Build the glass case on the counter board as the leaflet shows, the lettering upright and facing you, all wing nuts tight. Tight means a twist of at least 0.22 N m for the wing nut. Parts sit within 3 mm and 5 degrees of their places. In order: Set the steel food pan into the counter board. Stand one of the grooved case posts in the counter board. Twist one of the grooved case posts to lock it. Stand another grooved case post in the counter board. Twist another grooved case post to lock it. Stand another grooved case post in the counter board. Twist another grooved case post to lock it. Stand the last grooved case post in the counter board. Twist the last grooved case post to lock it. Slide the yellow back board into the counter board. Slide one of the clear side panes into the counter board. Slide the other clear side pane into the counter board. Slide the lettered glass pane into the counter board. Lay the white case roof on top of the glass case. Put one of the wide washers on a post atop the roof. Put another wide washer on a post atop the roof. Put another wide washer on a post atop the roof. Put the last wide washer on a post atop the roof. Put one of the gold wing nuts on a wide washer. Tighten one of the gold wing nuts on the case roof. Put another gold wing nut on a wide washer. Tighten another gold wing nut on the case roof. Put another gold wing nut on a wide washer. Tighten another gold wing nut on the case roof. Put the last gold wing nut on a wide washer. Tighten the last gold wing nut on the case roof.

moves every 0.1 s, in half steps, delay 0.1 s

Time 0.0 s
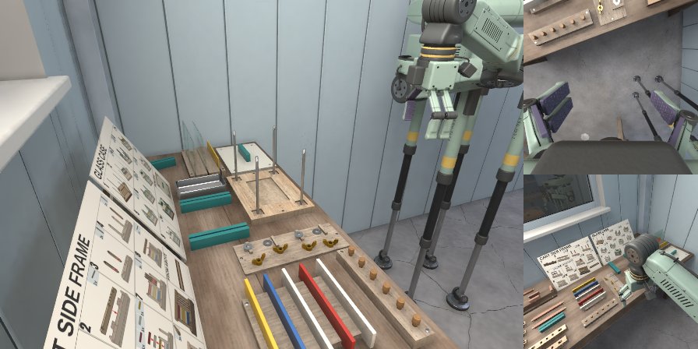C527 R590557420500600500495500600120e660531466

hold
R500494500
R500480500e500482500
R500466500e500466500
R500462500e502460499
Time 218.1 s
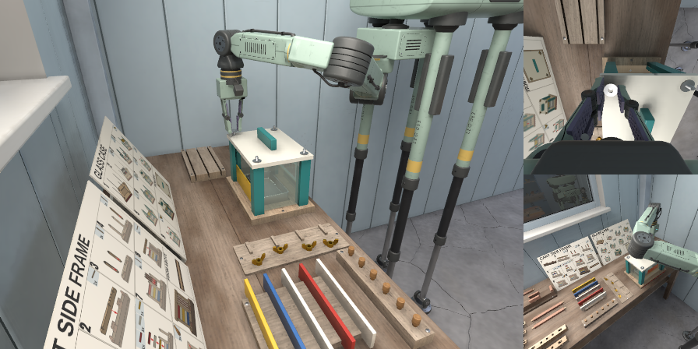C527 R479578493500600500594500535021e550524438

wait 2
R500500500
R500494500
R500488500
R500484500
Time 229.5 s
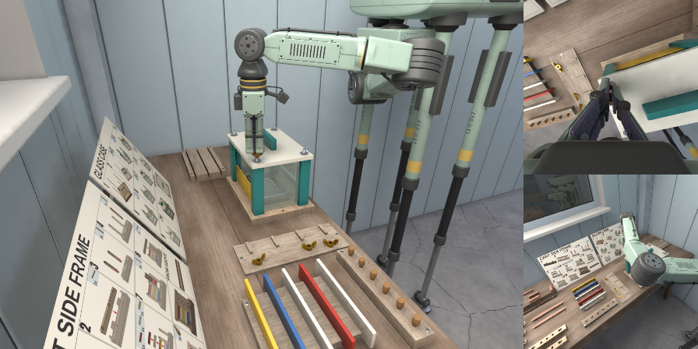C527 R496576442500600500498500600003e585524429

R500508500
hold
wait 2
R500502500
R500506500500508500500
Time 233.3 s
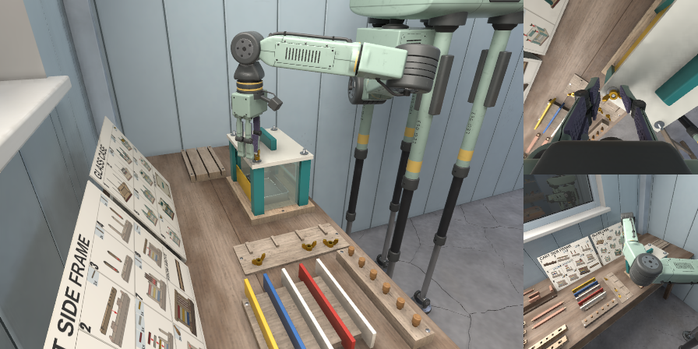C527 R495577442499600499550501587036e583527428

R540500477501468497500
R527500471500468500500e527490503
R511500463500468500500e515490503
R501500458500466500500e504492502
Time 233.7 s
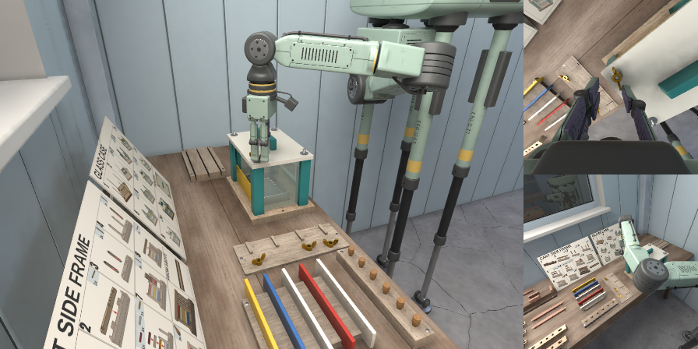C527 R502577438500600500531500595037e591526429

R491500461500466500500e492494502
R480500474500468500500
R472500491500468500500
R468500500500468500500
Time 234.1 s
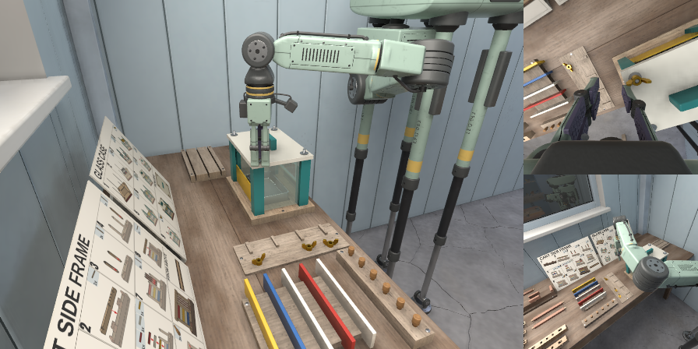C527 R500577430500600501504499600037e590525429

R468500505498466501500
R477502516498468501500
R485500530498468501500e488482507
R494500538500468500500
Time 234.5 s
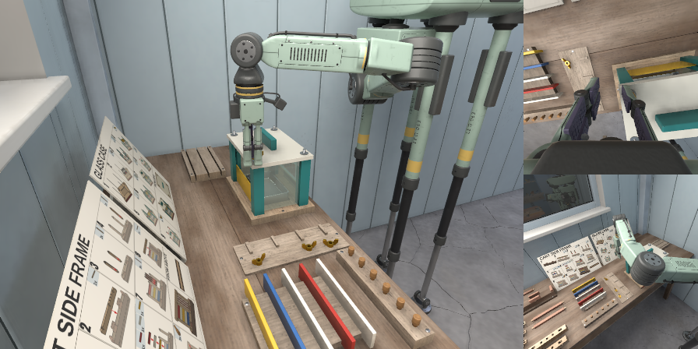C527 R494577432500600500480500598037e585523429

R503500540500468500500e501496502
R518500536500468500500e515504498
R533500529500466500500e529512495
R541500522502466499500e534518492
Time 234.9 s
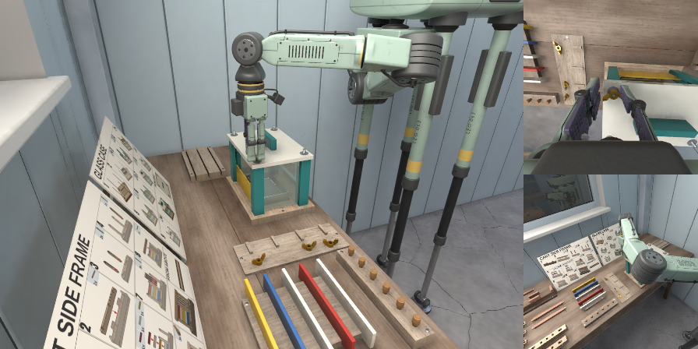C527 R496577440500600499458501591036e585521430

R543500519503468501500e536512495
R541500504502468499500
R536500491502470499500
R523500489502480499500
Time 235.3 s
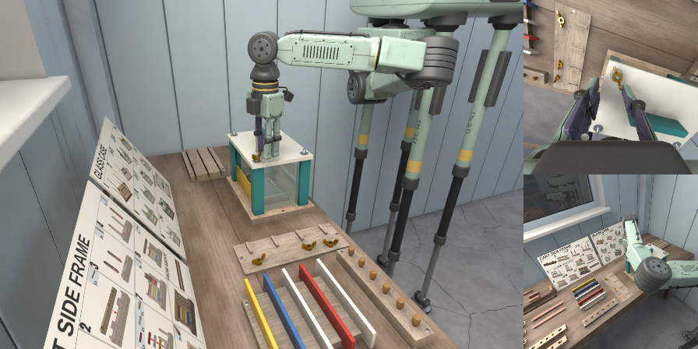C527 R504577442500600500437500578037e593523429

hold
hold
hold
R509500488500488500500
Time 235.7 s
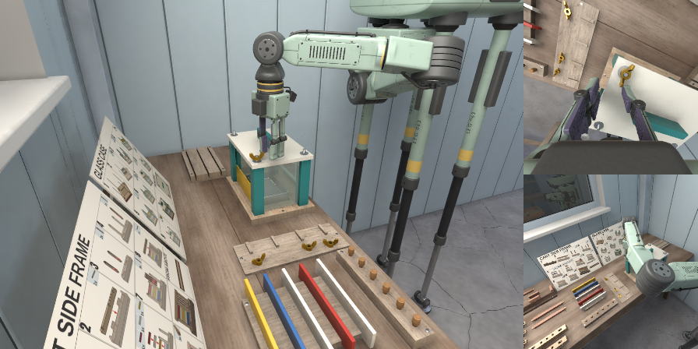C527 R506577442500600500433500574037e596523430

R515500475500474500500
R509500467499466498500
R493500472499466498500
R483500475498468501500e486486504
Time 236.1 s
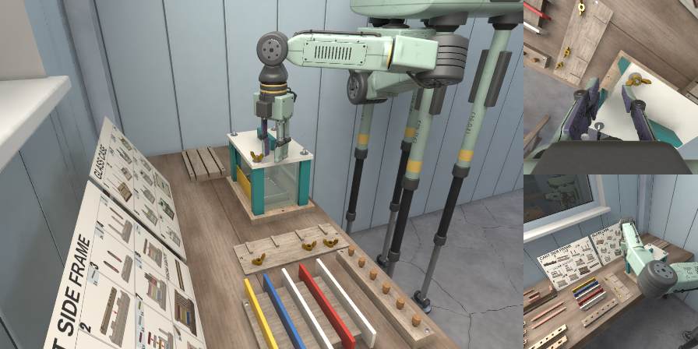C527 R508577437500600501421500561037e598523430

R479500475498468501500e486488504
R474500487500466500500e475506496
R468500505500466500500e467520491
R465500520498468501500e466512494
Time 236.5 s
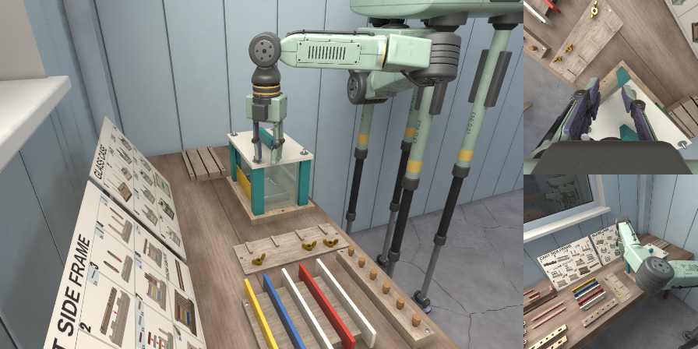C527 R504577433501600500410500543037e594522430

R469500530498468501500e469496502
R482500536500468500500e482486506
R496500541501468502500e494488506
R506500545501468502500e502502499
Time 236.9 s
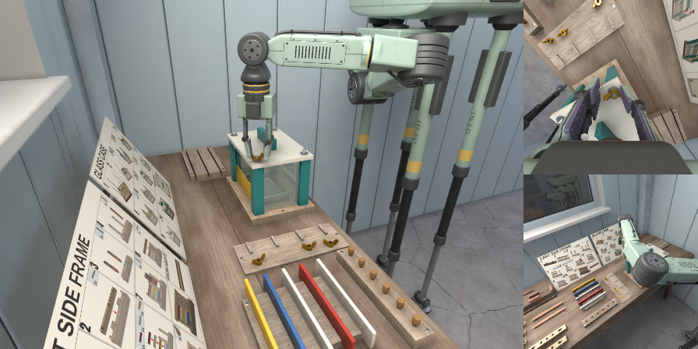C527 R498577438501600500402501520036e588522430

R510500545500468500500e501514495
R519500537502468499500e511510496
R528502525502468499500
R538500513500468500500
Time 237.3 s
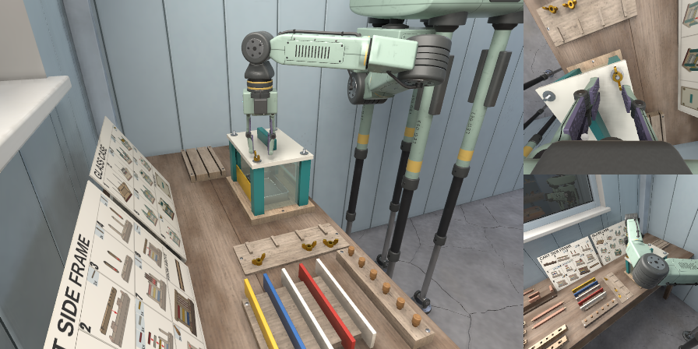C527 R500577447500600500400500496037e589523430

R537500504500468500500
R529500490502468499500
R519500477502468499500e522508499
R512500470500466500500e514524492
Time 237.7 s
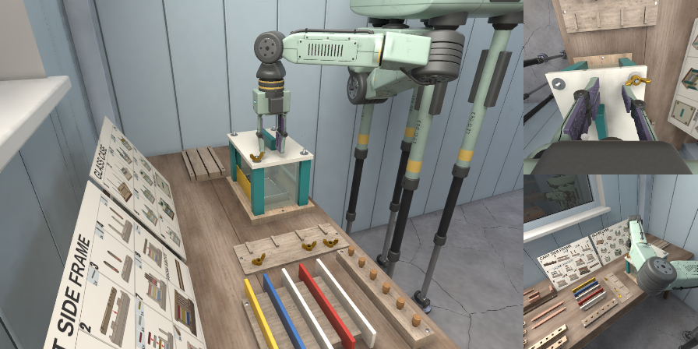C527 R508577448500600500405500470037e596521430

R507500468500466500500
R492500470500466500500
R479500475499468498500
R467500482499468498500
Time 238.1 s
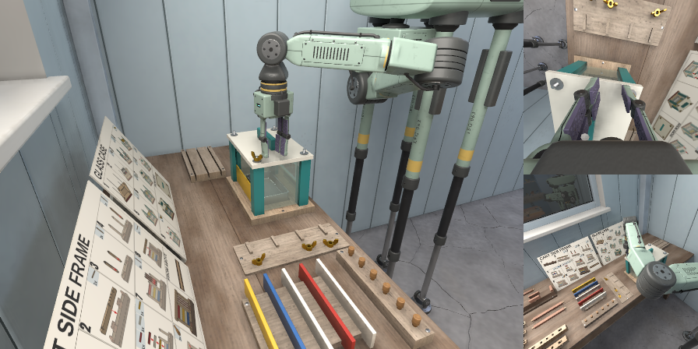C527 R508577442500600501415500448037e598524429

R462500490498468501500
R460500507498466501500
R462500522498466501500
R470500529501468502500
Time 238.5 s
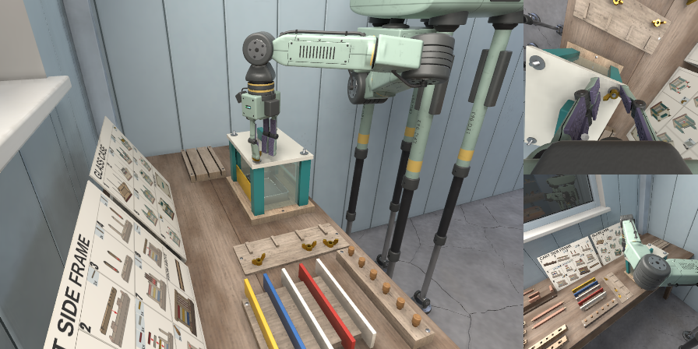C527 R500577441501600500430501429036e590522430

R478500529501470502500e479484508
R492500523500482500500
R505500513
R503502494501500502500
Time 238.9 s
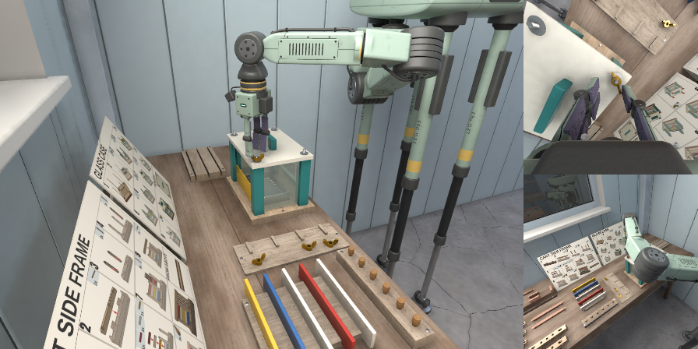C527 R496577446501600500443500418037e585519431

R498504476
R494504478
hold
hold
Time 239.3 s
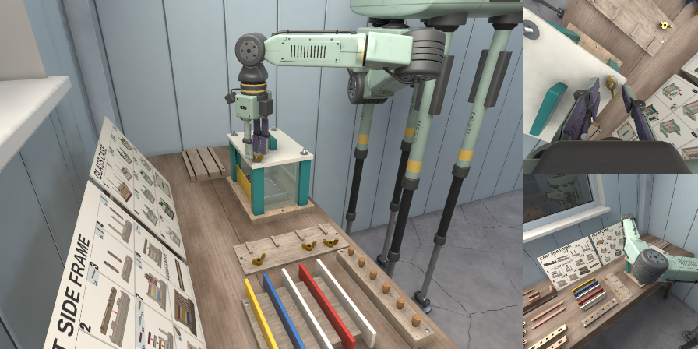C527 R496578443500600501443500418037e586520431

R502500499500500500471
hold
hold
hold
hold
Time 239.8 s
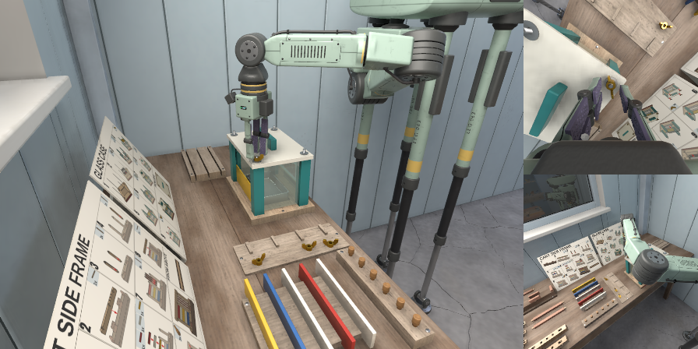C527 R497578443500600501443500418030e586520430

hold
hold
hold
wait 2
R501500502500538500495
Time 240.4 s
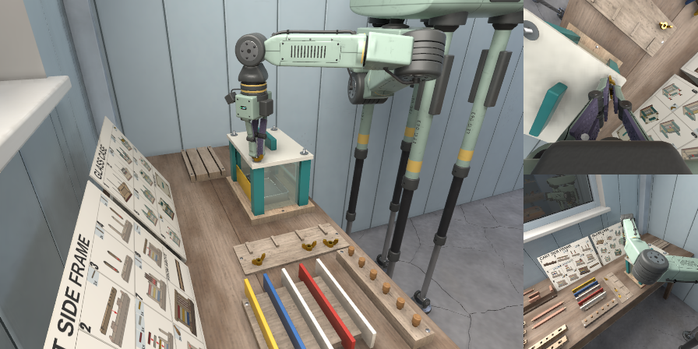C527 R496578443500600501443500418006e586520430

R502500503500578500500e498520492
R502500503500594500500
R504500502500596500500
R504500502500596500500e502526492
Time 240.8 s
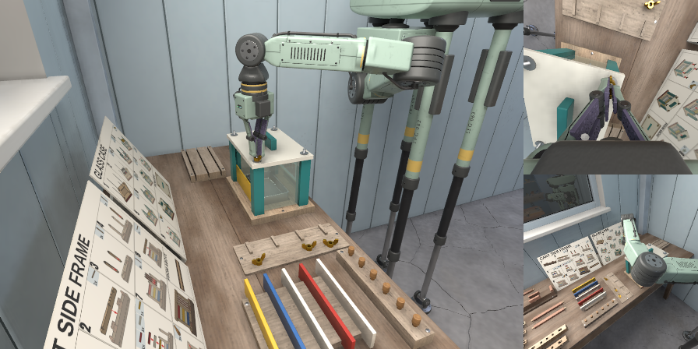C527 R497578443500600500413500450003e586524429

R505500501500594500500
R505500501500580500500
R503500501500566500500
R503500501500558500500e501510497
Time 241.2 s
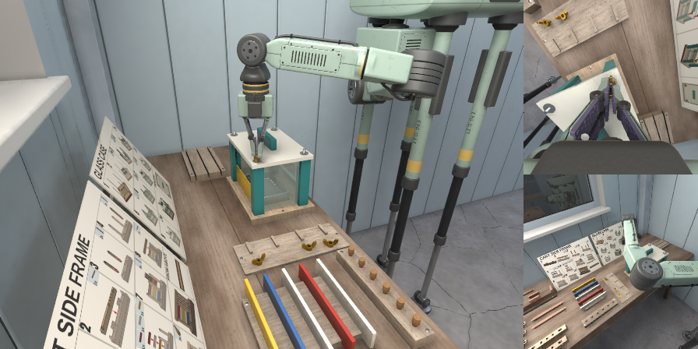C527 R498578443500600500401500513003e586530427

R503500501500556500500
R504500500500556500500
R503500498500556500500
R503498498500556500500
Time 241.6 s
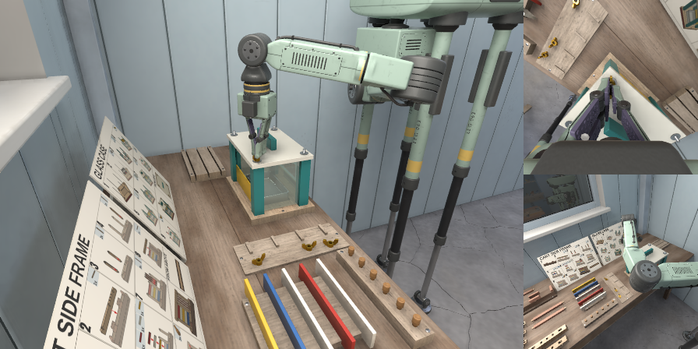C527 R498578443500600500414500551003e586533427

R502498499500554500500e502504499
R502498499500554500500e506482503
R503498498500556500500e507478505
R503498498500556500500
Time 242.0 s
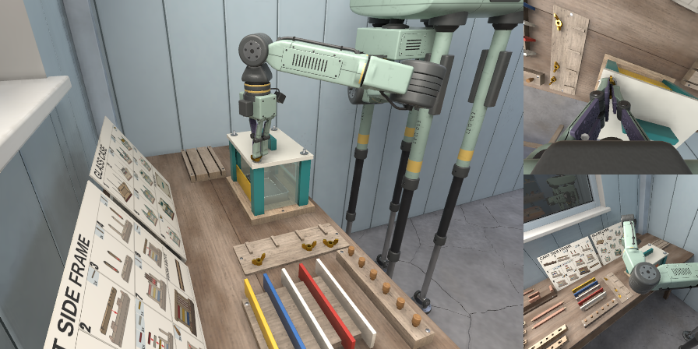C527 R499578443500600500441500581003e586533426

R503498498500556500500
R503498498500554500500e498514497
R501498497500554500500e499506498
R501498497500556500500e506484503
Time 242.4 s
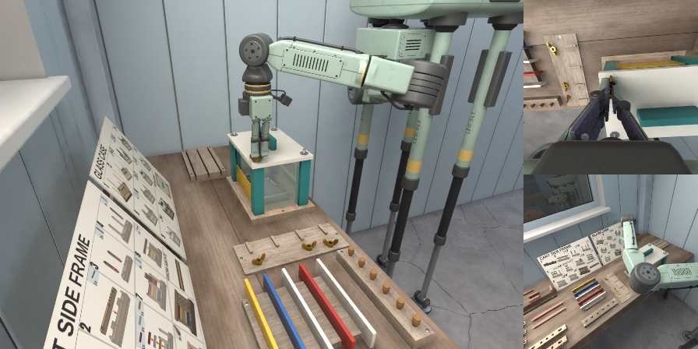C527 R499578442500600500477500597003e586534426

R501498497500554500500e507478505
R501498497500542500500
R502498499498526501500
R502498499498520501500
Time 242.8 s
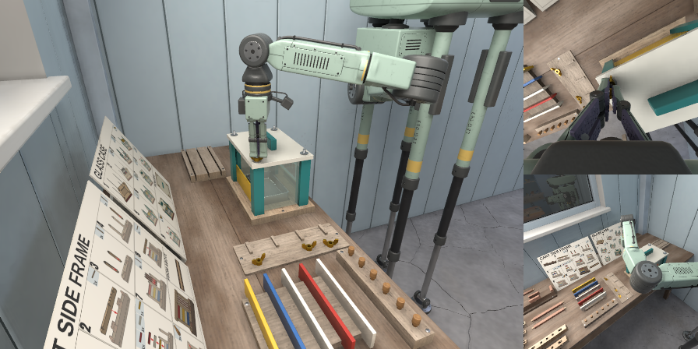C527 R499578442500600501511499599003e587532427

R500500500500498500500
hold
hold
hold
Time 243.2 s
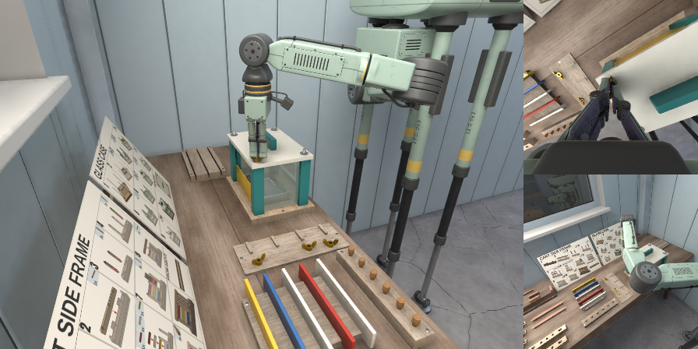C527 R499578442500600500516500599003e587533427

hold
R502498499500512500500
R502498499500526500500
R502498499500534500500e502504499
R502498499500534500500
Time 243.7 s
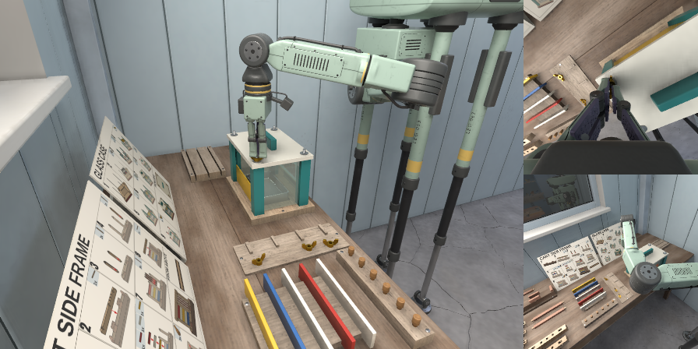C527 R499578442500600500524500597003e587534426

R502498499500522500500
R502498499500510500500
hold
hold
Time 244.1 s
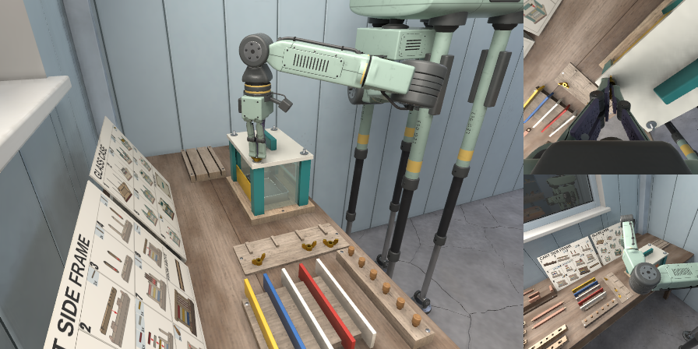C527 R499578441500600500538500593003e587534426

R502498499500502500514
R502498499500502500510
hold
hold
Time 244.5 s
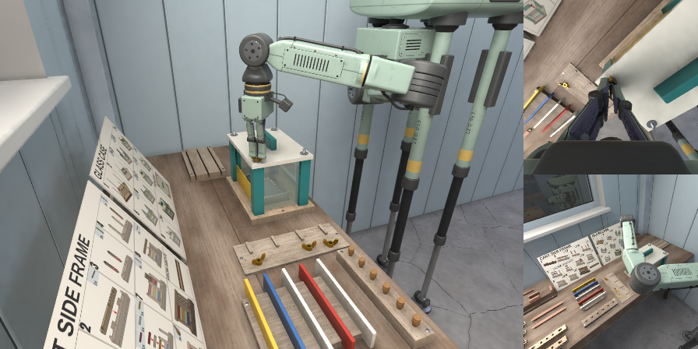C527 R499578441500600500539500592009e587534426

hold
hold
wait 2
R502480499
R508466493500496500500
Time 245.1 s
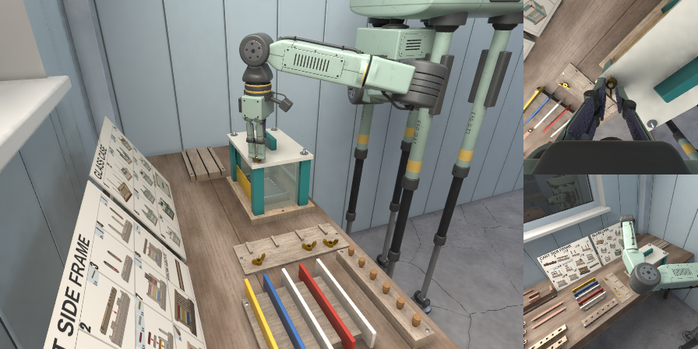C527 R499578441500600500539500592016e587534426

R527476466500486500500
R547500438500474500500e554498501
R560518421500466500500e570506501
R566524415500462500500e571512503
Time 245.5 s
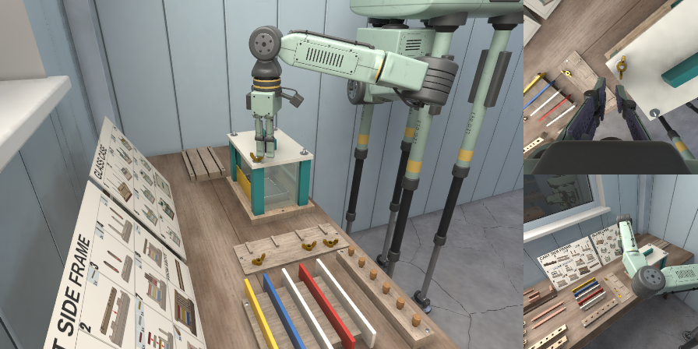C527 R506575433500600500527500596016e592533427

R562530420500464500500e562518503
R557536427499466498500e551516505
R552544435499468498500e547520505
R546554441500468500500e541528504
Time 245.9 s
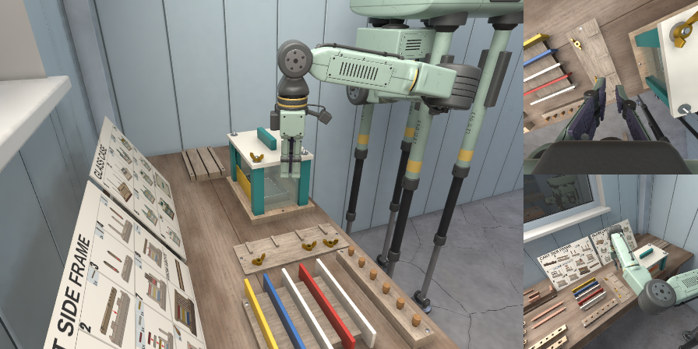C527 R518580418500600500504500600016e606536427

R538574450500470500500e536536502
R529590462499472498500e526540501
R522602474497474499500e519546501
R515600482498478501500e516550500
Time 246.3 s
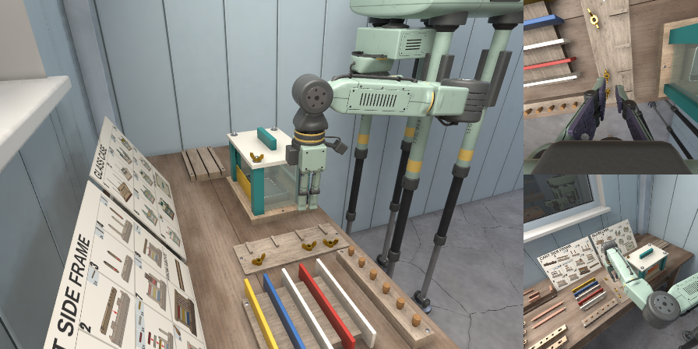C527 R526595407500600501482499598016e613543428

R508584491498486501500e510544501
R504560495e504532500
R502534499500498500500e499520498
hold
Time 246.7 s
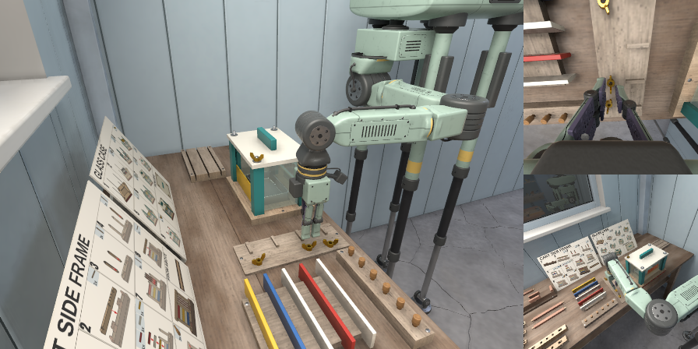C527 R528614405500600500471500596016e616553428

hold
R498500501
hold
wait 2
R500512500500498500500
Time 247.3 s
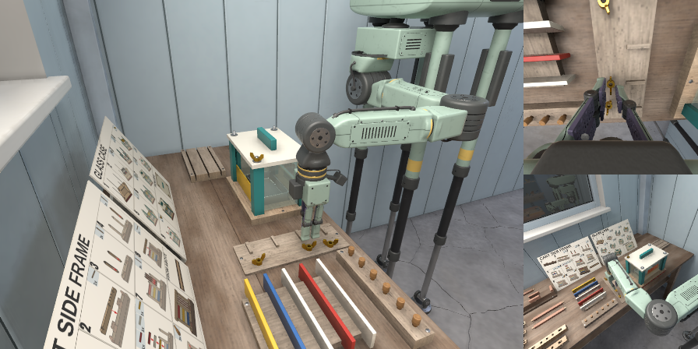C527 R528614405500600500471500596016e616553428

R500524500500496500500
R500536500500496500500
R500536500
R500530500
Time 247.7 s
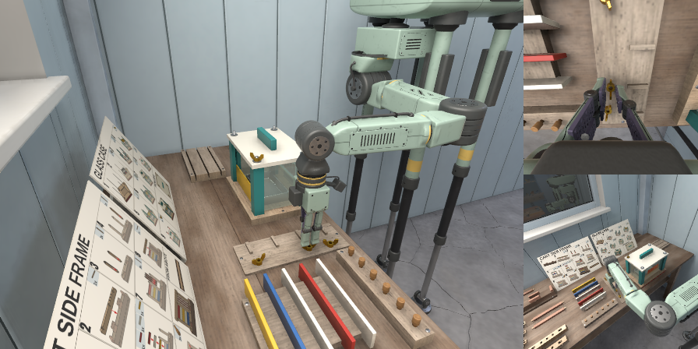C527 R528620405500600500469500595016e616556428

R500518500
hold
R500502500
R500500500500500500484
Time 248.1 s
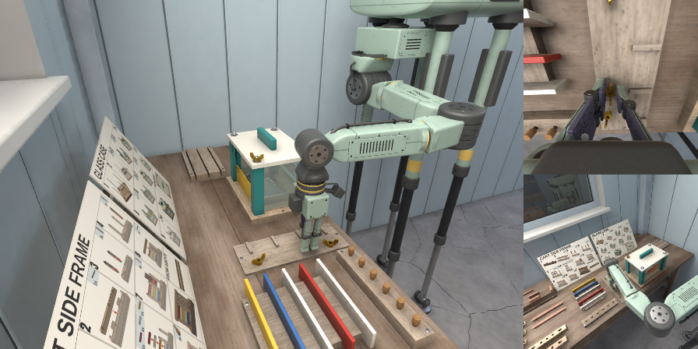C527 R528623405500600500469500595016e616558428

hold
hold
hold
hold
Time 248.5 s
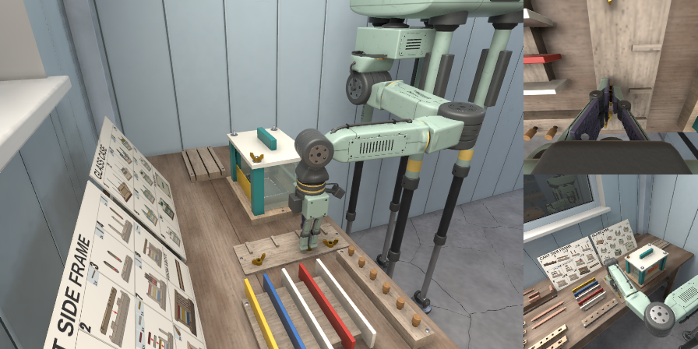C527 R528623405500600500469500595004e615558428

hold
hold
hold
hold
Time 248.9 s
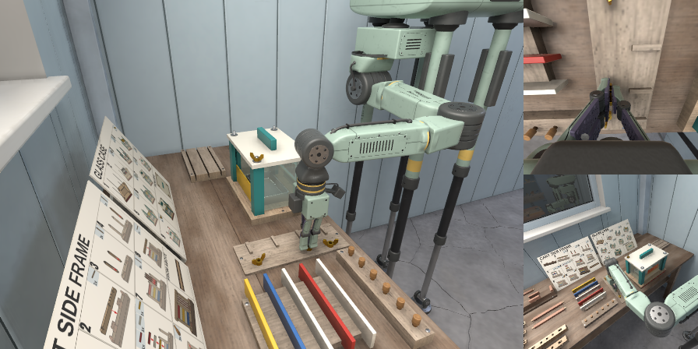C527 R528623405500600500469500595003e616558428

hold
R500478500e500480500
R499452503
R501422513500506500500
R501406525500512500500
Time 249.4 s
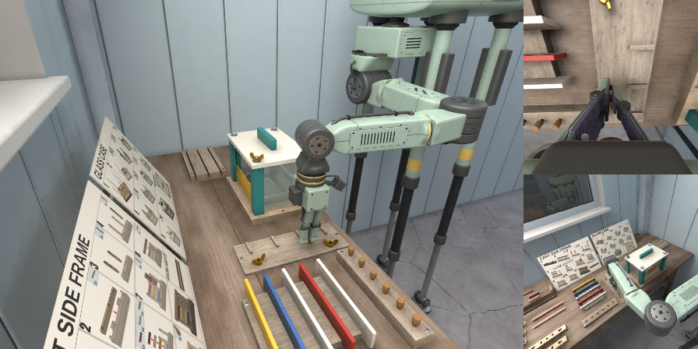C527 R528617405500600500469500595003e616555428

R502396538500516500500e505444504
R502406552502518499500
R502420566502520499500
R501430578502520499500
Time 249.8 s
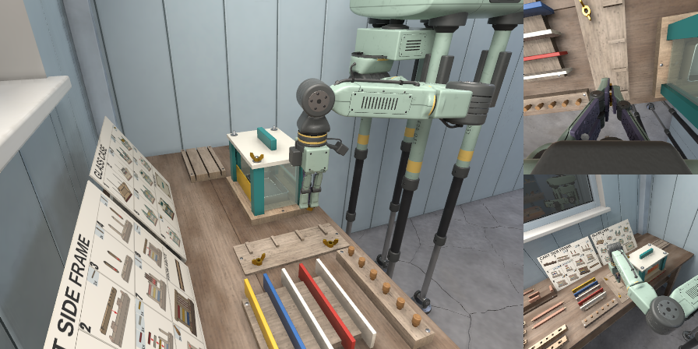C527 R528599413500600500479500598003e617545429

R503436589502522499500e501462506
R503440593502522499500
R503440596502522499500
R501442597502522499500
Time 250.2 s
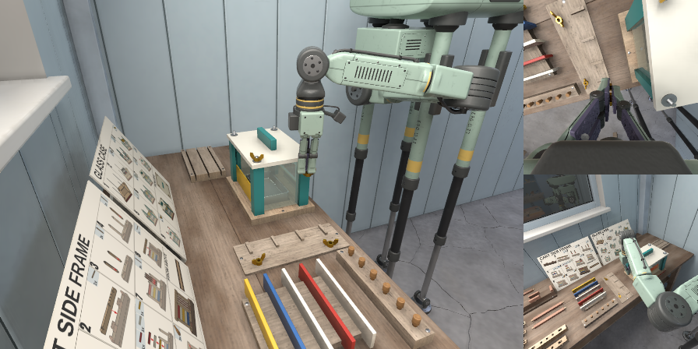C527 R529583433500600499496501600003e618537430

R503442596502522499500e483466503
R502448591502522499500e481462504
R501476564502516499500
R500504535
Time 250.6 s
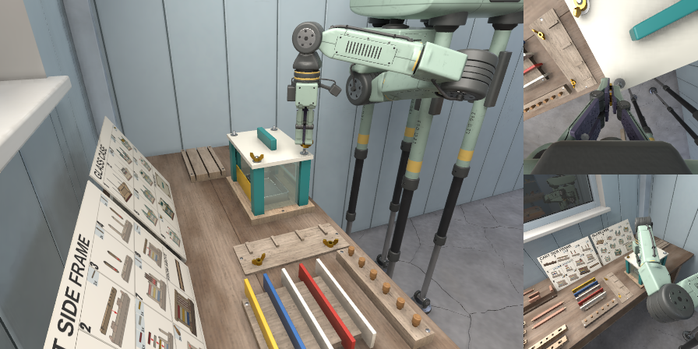C527 R529572452500600499512501599003e615530431

R500514512503502501500
hold
hold
hold
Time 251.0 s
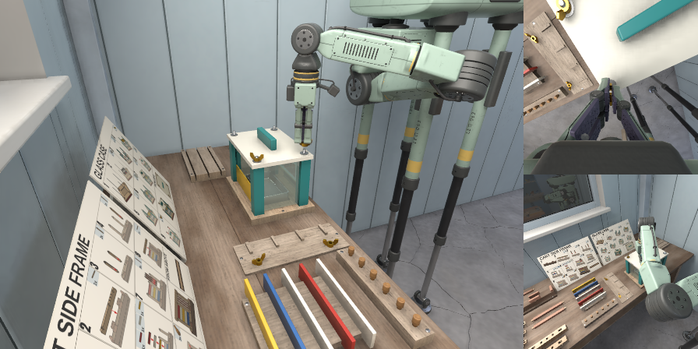C527 R529573454500600500513500599003e614531431

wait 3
R500502500
R500506500
R498510501
R498512501
R500510500
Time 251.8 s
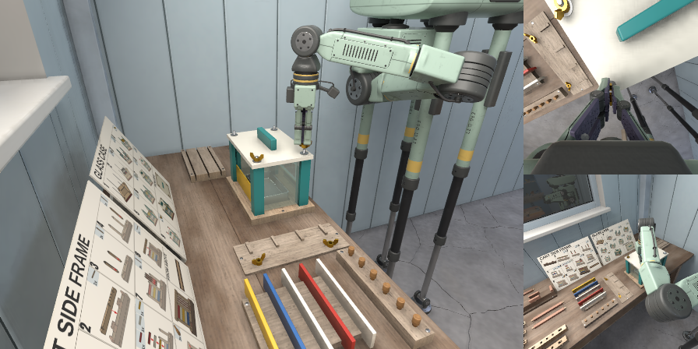C527 R529575454500600500513500599003e614531431

R500510500
R500508500
hold
hold
